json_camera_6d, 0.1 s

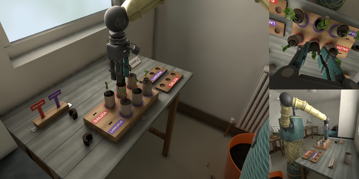R -61 -63 791, 0 78 62, -58 51 -63, 37. Camera 1451, 0 -78 -62
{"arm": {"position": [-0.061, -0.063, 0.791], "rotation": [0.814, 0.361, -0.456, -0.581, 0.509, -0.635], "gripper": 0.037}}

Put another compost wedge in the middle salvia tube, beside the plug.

{"arm": {"position": [-0.061, -0.059, 0.795], "rotation": [0.814, 0.360, -0.456, -0.581, 0.510, -0.635], "gripper": 0.035}}
